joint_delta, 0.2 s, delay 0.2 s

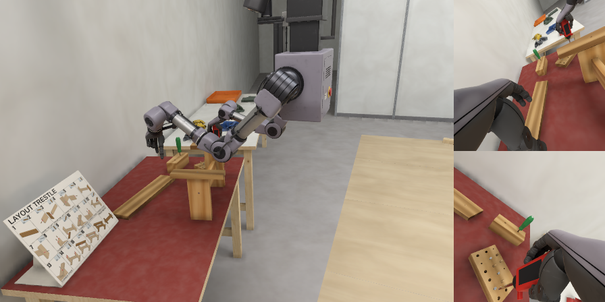R joints 24 8 86 0 -69 0, 621 -359 218, 6 -13 -99, 100 -5 7, 31, tips -7 20 121, 22 61 123, 5 70 125, -14 78 122, -32 66 110. L joints 38 -1 87 25 -96 -37, 624 189 301, 0 1 -100, -70 72 0, 77, tips 15 -1 124, 25 -92 125, 5 -93 125, -11 -40 66, -27 -38 59. Torso joints 578. Base. Camera -264 1307 801, 41 -85 -34, -91 -42 -6

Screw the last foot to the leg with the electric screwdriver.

R497496483499526497485t518547483i498478489m500484493r503493499l506501500 L501500499500501500499t500500500i500499500m500500500r500499499l500500499 B500500500
